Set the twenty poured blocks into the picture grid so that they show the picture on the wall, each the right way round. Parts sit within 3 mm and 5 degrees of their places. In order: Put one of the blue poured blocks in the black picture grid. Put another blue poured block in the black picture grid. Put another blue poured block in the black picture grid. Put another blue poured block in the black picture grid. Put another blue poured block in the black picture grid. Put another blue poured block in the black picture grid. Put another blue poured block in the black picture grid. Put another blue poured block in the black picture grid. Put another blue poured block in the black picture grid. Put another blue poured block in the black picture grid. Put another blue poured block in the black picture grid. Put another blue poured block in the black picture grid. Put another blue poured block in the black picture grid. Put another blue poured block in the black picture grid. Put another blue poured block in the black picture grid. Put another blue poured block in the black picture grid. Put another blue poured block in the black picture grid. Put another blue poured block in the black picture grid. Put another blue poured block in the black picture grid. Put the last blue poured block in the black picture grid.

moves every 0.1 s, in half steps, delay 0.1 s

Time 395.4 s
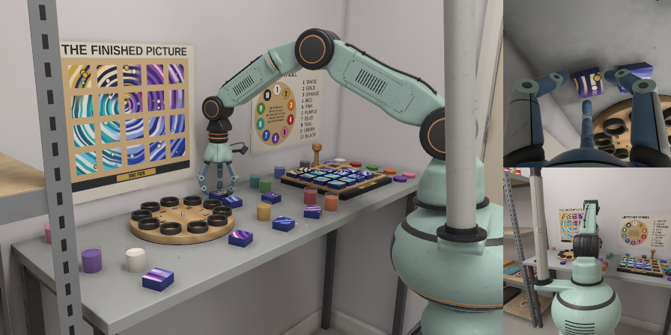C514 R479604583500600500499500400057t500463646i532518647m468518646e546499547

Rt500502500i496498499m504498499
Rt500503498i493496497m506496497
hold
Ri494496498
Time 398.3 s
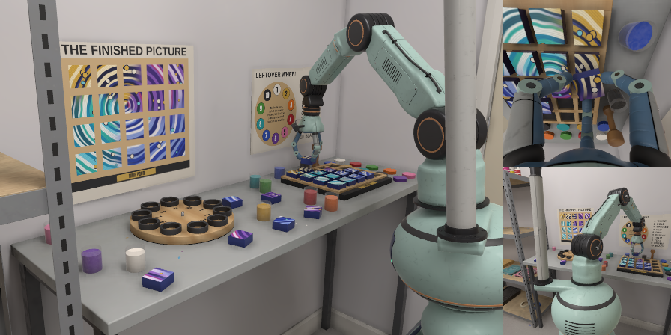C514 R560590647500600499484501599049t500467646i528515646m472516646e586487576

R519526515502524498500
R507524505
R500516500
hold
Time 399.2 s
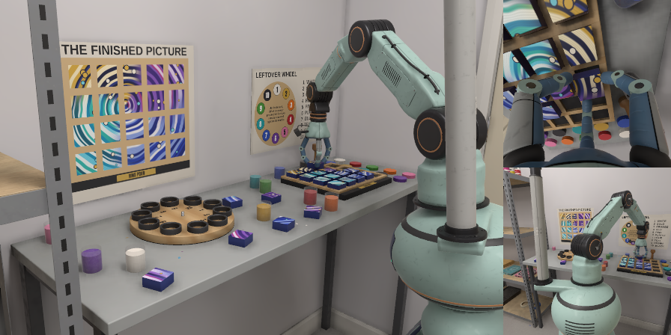C514 R563597650500600500500500600048t500467646i528515646m472515646e586491579

R500514500t500513496
R500514498
R500512500t500510497i490493496m510493496
R500508500t500503499i496498499m504498499
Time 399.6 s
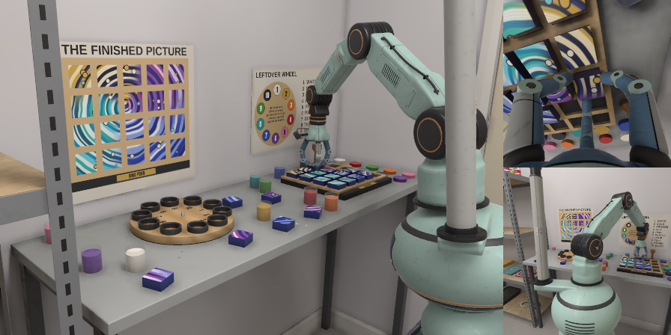C514 R563599650500600500500500600047t500467646i527515646m473515646e586492580

R500506500t500499500i501501500m499500500
Rt500497500i502501500m498501500
Rt500498500
hold
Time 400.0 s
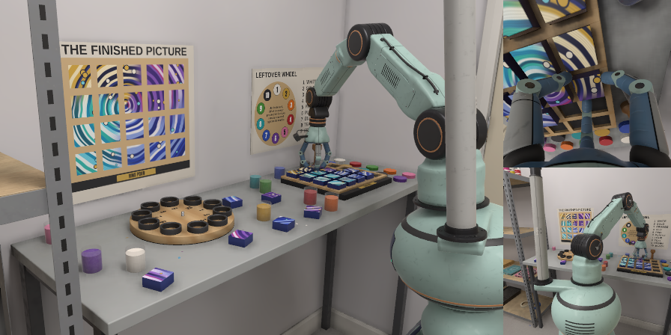C514 R563600650500600500500500600053t500464646i529516646m471516646e586492580

Rt500501500
R500498500
R500482500
R498468498t500498500i502501500m498501500
R494464489i504502500m497502500
R485468474t500497500i504503500m496502500
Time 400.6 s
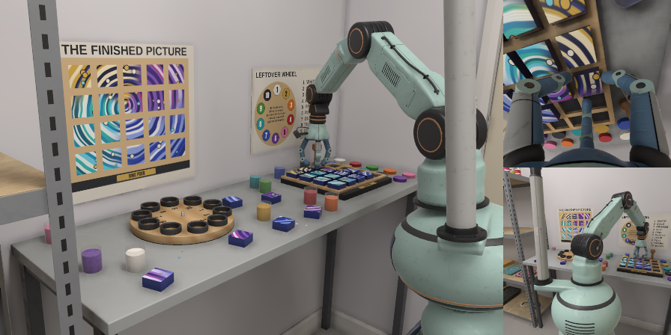C514 R563596650500600500500500600054t500464646i530517646m470517646e586489578

R470478449
R455492425500498500500m498501500
R444500407
R438500396498498500500
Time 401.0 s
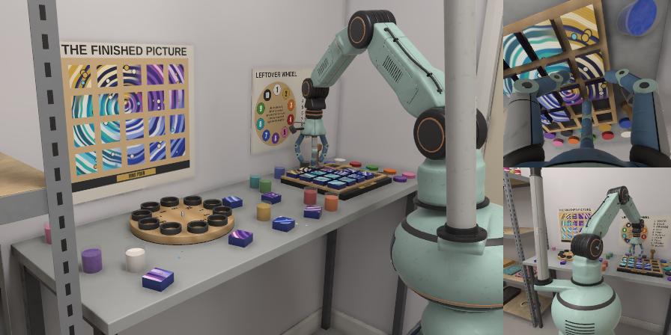C514 R555592637500600501499499600061t500462646i534519646m466519646e583481568

R435498390498498500500m500501501
R434498388t500499501
R436500388498498500500
R436500388
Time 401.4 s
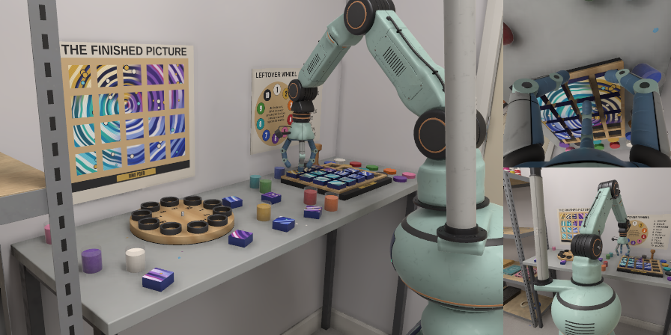C514 R541592613500600500498500600062t500461647i534519646m466520647e577473556

R435500392498498500500
R435500392
R441500401500498500500
R450502416
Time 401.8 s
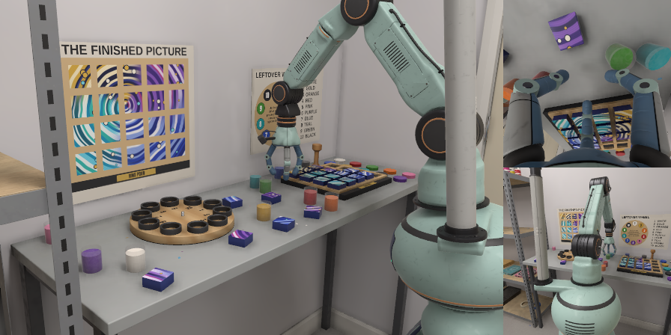C514 R527592590500600500497500600062t500461647i534519646m466520647e572470545

R465510441498498500500
R479516463
R491512483
hold
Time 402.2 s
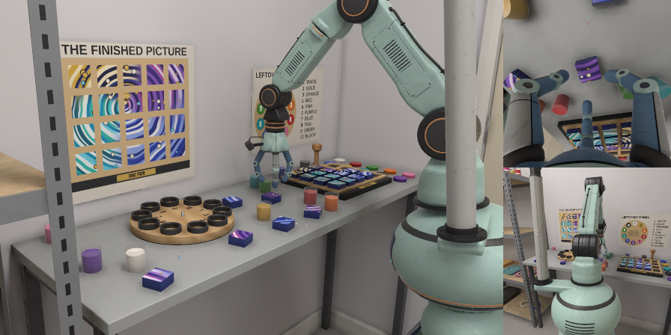C514 R520595578501600500496500600062t500461647i534519646m466520647e569471542

hold
hold
R496520501
R494540501
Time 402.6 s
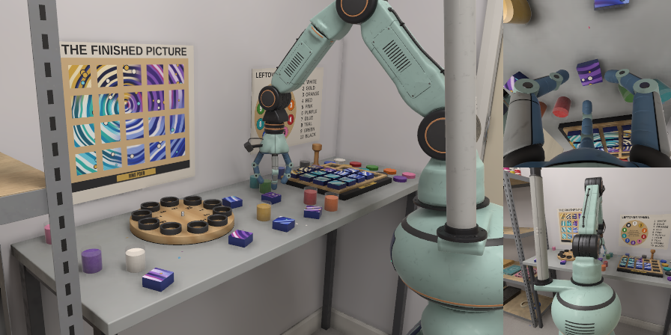C514 R520595578500600500496500600062t500461647i534519646m466520647e569471542

R496546501
R498540500t500507500i495498501m506497500
R500528500t500512500i490495501m510494500
R500514500t500506499i496498500m504497499
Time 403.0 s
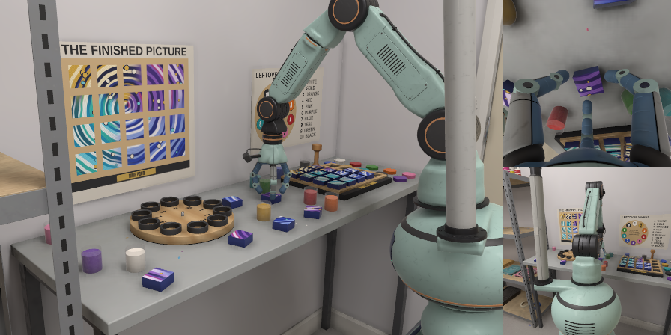C514 R519604578501600500496500600056t500464647i532518647m469518647e564476545

Rt500504498i495497498m506496498
Rt500505498i494496497m507495497
Rm507496498
Rt500506498i494496498m507496498
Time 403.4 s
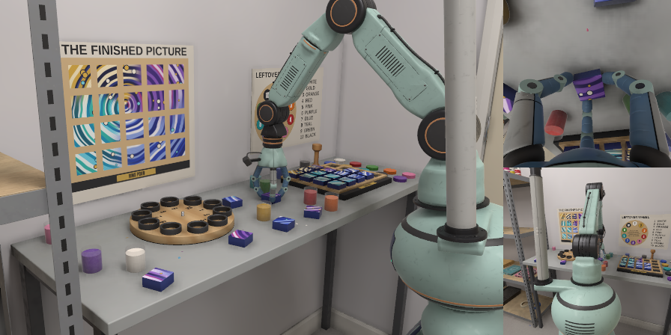C514 R519605578500600500496500600049t500468646i528517646m472516646e564476545

R500496500
R500482500
R502464502
R510446510
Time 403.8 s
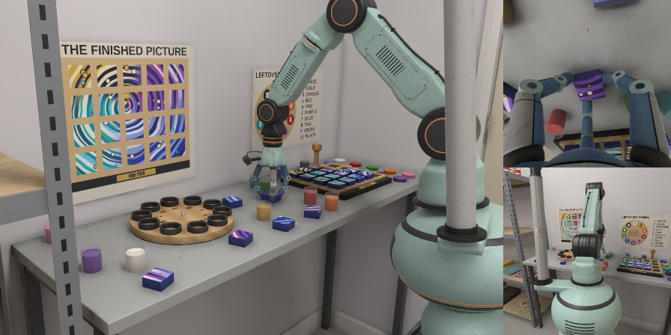C514 R519604578500600500496500600049t500468646i528517646m472516646e565475545

R520440521
R536458542
R552482561
R568496579500502500500
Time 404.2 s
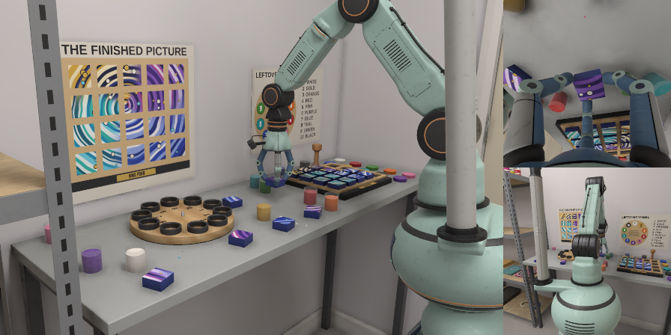C514 R525592585500600500496500600049t500468646i528517646m472516646e573470545

R577500587
R582500591
R580500591500502500500
R580500593
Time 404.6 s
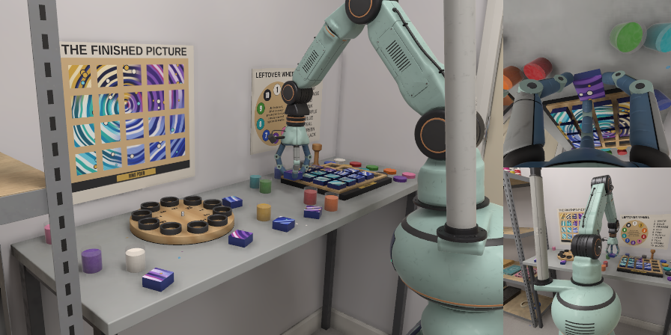C514 R542592604500600499497501600049t500468646i528517646m472516646e580471554

R580502591
R580500591502502500500
R582500592t500506499i494495498m506495498
R580500591
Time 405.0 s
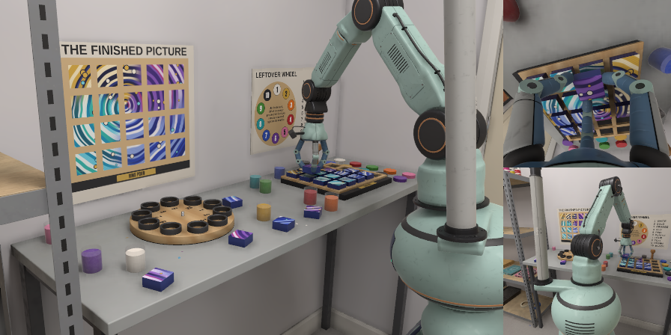C514 R560592624499600499498501600049t500468646i528517646m472516646e587475564

R580502589
R575502586502502498500
R568502579
R552504560502502500500
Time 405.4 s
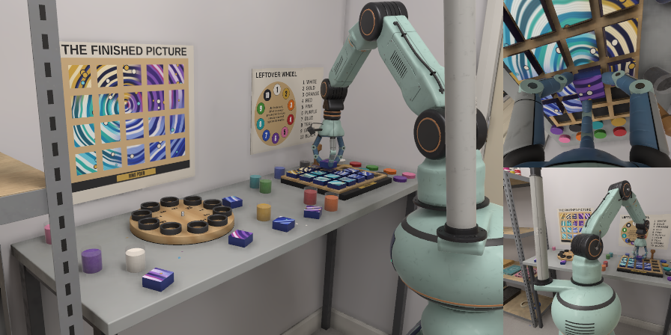C514 R577592643500600499499501600049t500468647i528516646m472516646e594482574

R536506540
R518512521
R507518507
R500514502
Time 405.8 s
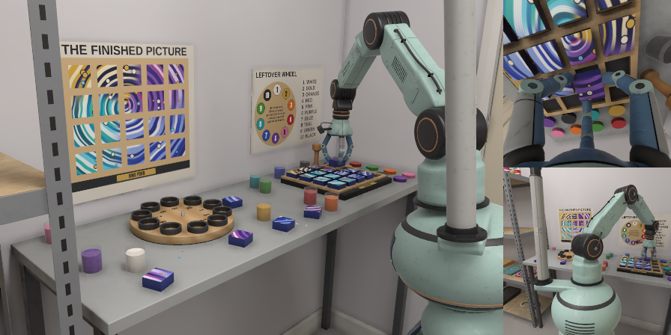C514 R584594650500600500499500600049t500468647i528516646m472516646e596485579

hold
hold
hold
R502506498500498498500t500510497i490492496m511493496
R502514498t500514495i485489494m516490494
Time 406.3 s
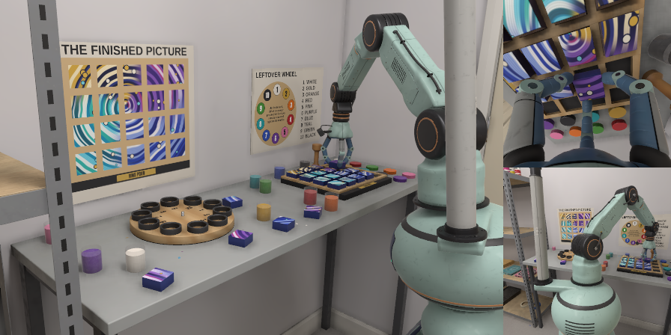C514 R584596651500600500499500600049t500468647i528516646m472516646e596486579

R502516498
R500514498
R500512500
R500512500t500510497i488492496m511492496
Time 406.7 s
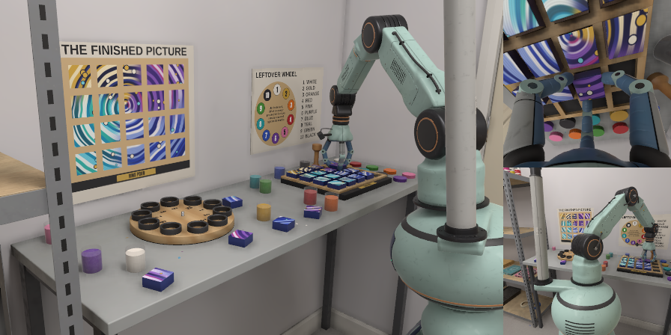C514 R584599650501600500499500600047t500468646i528516646m473516646e595487580

R500510500t500504499i496497499m504497499
Rt500499500i501500500m499500500
R500502500t500497500i503502500m497502500
hold
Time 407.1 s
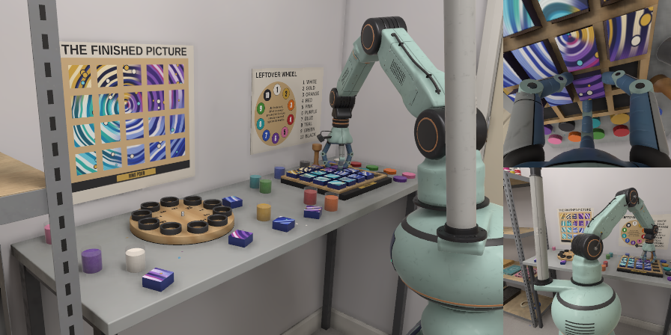C514 R584601650501600500499500600050t500467646i529517646m472517646e595488580

hold
Rt500499500m499501500
R500498500t500499500m499501500
R500484500m499500500
R500468498498498500500t500497500i502502500m496501500
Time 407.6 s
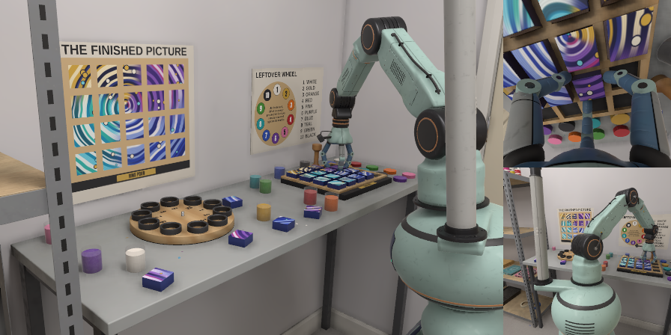C514 R584600650501600500499500600055t500464646i531518646m470518646e596487580

R494462489498490500500t500497500
R485464476500478500500
R473478452500458500500m499501500
R461492430500442500500
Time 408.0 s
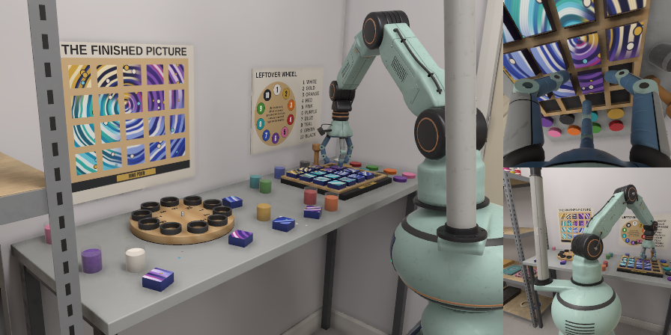C514 R582593646501600500486500599061t500461646i533520646m466519646e594481574

R451498411498430500500
R444498398498422500500
R441498393498420502500
R442500395498422502500
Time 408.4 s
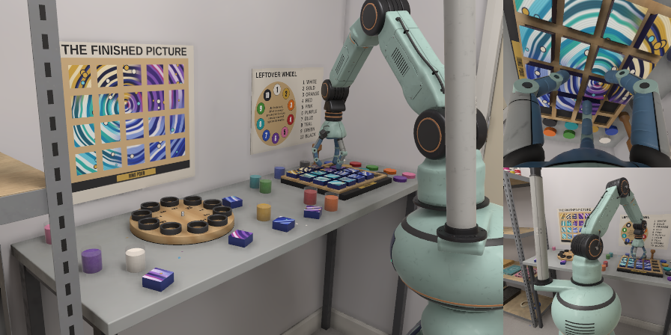C514 R571592626501600500437501578061t500461646i533520646m466519646e589472562

R442500397498422500500
R440500395498420500500
R442498395498422500500
R442498397498422500500
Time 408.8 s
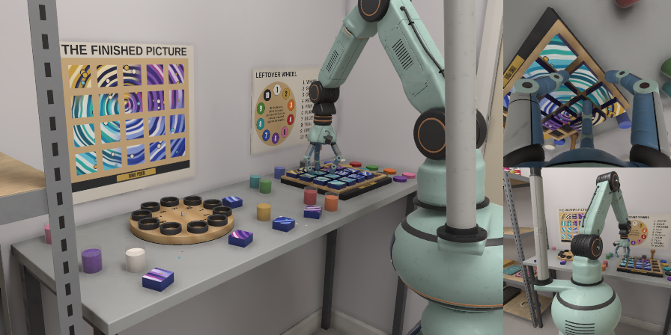C514 R558593604501600500404501529061t500461646i533520646m466519646e585466550

R442500397498420500500
R442500397496422501500
R442500397496422503500
R442500397496422503500
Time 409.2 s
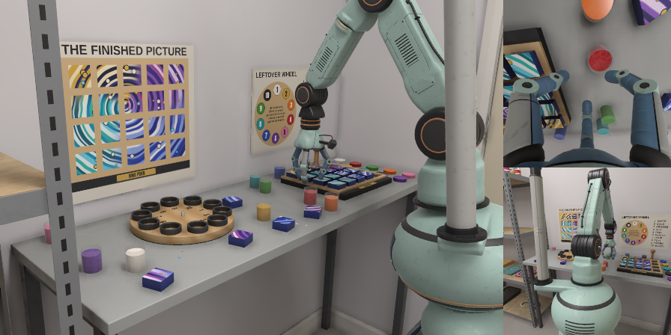C514 R545592581501600500405501470061t500461646i533520646m466519646e582463539

R440500395498422500500
R440500397498422500500
R440500395498420502500
R442500397496422503500
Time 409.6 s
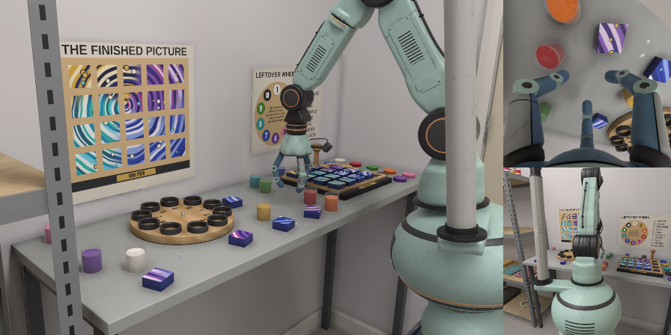C514 R532592558501600501439501421061t500461646i533520646m466519646e578462530

R442500397496422501500
R440500395498422500500
R440500397498422500500
R440500397498422500500
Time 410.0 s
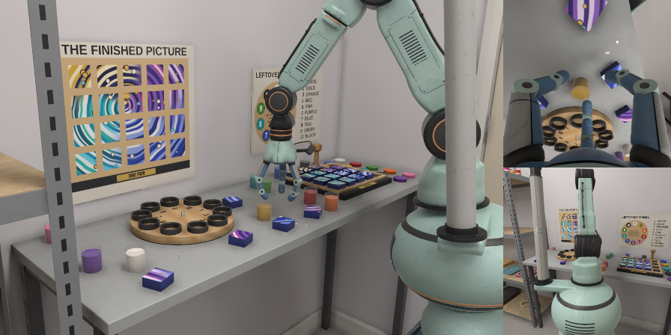C514 R520592538501600501486501401061t500461646i533520646m466519646e573462524

R440500397496422503500
R440500397496422503500
R444502407498426500500
R453504421498434500500
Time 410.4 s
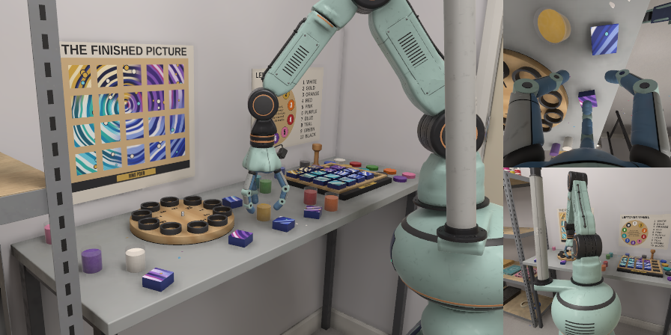C514 R506592513500600501551500414061t500461646i533520646m466519646e564467514

R467510443498452500500
R480516467498472502500
R491512485498488502500
R497504496498496500500
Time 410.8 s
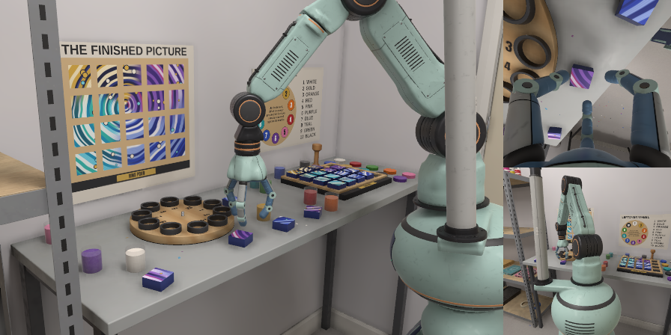C514 R500595502500600500575500434061t500461646i533520646m466519646e560470510

hold
hold
R498500500500510500500
R498500500500524500500
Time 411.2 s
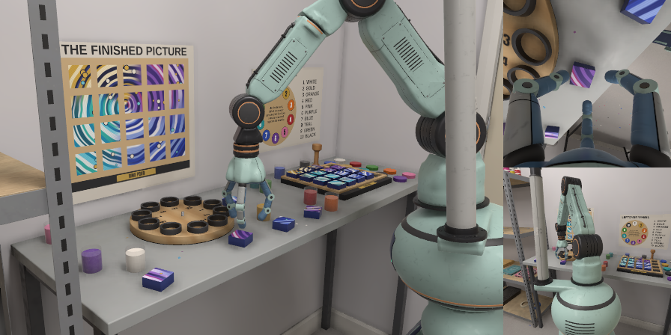C514 R500595502500600500575500434061t500461646i533520646m466519646e560470510

R496500499500544500500
R491500498500564500500
R489500496502578500500
R487500496502582500500
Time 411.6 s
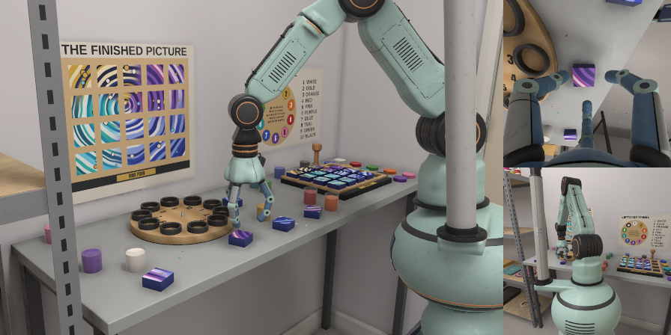C514 R498595501500600500545500411061t500461646i533520646m466519646e559471510

R489500498500578500500
R491500498500570500500
R494500499500552500500
R496502499500534500500
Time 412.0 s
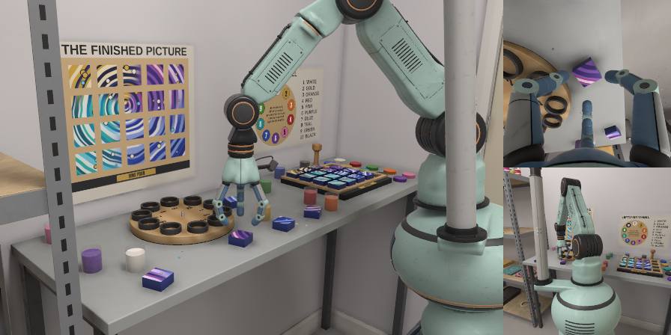C514 R496595501500600500496500400061t500461646i533520646m466519646e558471510

R498502500500516500500
R500500500
hold
hold
R500520500
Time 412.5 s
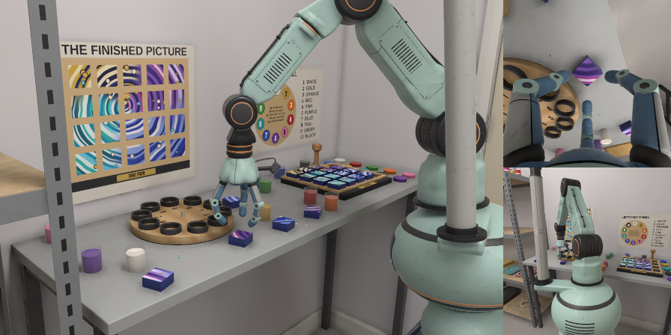C514 R496595501500600500481500402061t500461646i533520646m466519646e557472510

R502538498
R500544498
R500540500t500506500i496497500m505497500
R500526502t500512500i491494500m510494500
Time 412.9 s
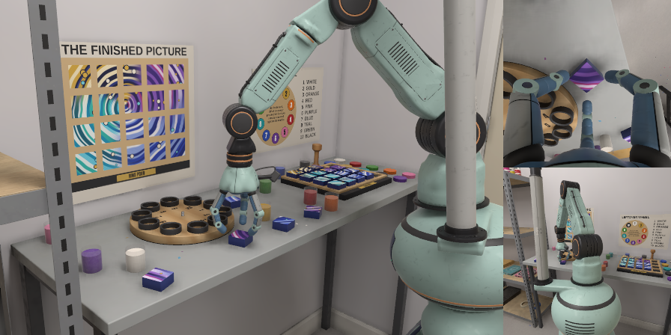C514 R496602500500600500481500402061t500461646i533520646m466519646e553476509

R500514500t500503500i499499500m501499500
R500504500t500503499i495497499m505497499
Rt500503498i493497498m507497498
R500500500t500505499i492496498m508496498
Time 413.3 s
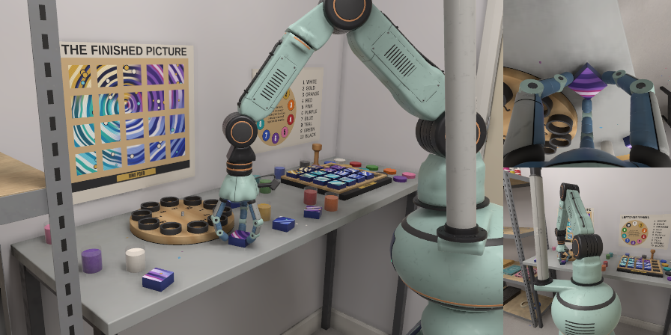C514 R496605501500600500481500402050t500468646i529516646m471516646e552477509

hold
R500496500t500504499
R500482500
R500464502500502500500
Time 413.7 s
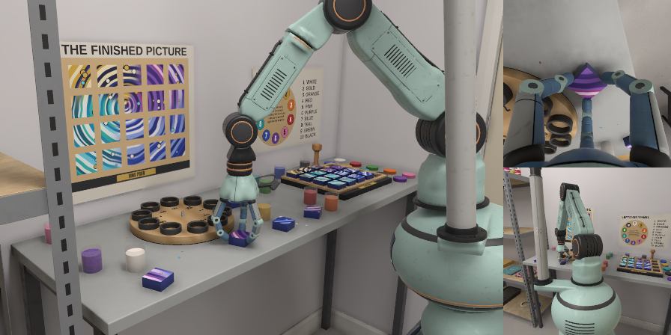C514 R496605501500600500481500402048t500469646i528516646m471516646e553476509

R504442509500510500500
R512430522500522500500
R523448547502540500500
R533472569502558498500
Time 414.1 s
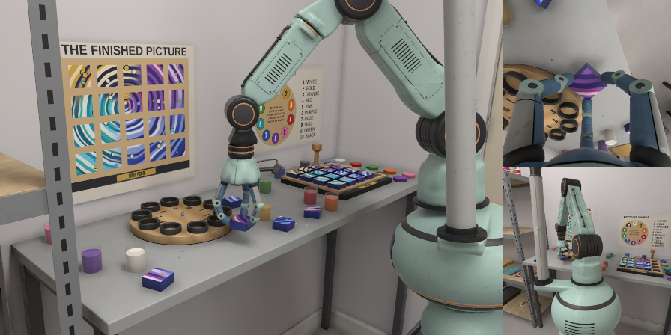C514 R498592504499600500469499405048t500469646i528516646m471516646e561469512

R540490586500572498500
R544498596500578500500
R547500599502580500500
R549498601502580500500
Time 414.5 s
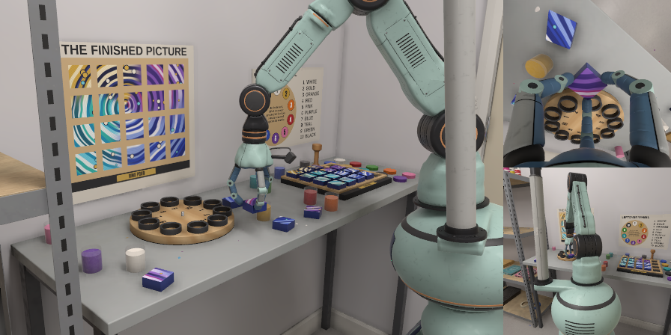C514 R507590523499600499424499435048t500469646i528516646m471516646e568465520

R549500601502580498500
R547502601502580498500
R547508599502580500500
R547516597502580500500
